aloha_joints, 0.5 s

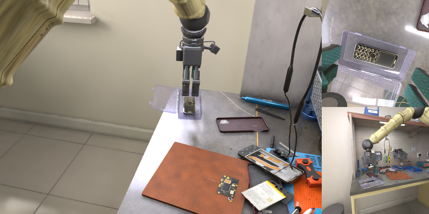R joints 139 20 6 89 -25 -52 -107, 821 -365 82, 1 0 -100, -91 -41 -1, 112. Torso joints 449. Camera -14 -713 563, 74 41 -53, 48 -88 0
[2.421, 0.355, 0.111, 1.546, -0.428, -0.909, -1.875, 1.00, 0.449]

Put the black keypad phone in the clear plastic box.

[2.458, 0.346, 0.106, 1.531, -0.407, -0.960, -1.891, 1.00, 0.449]
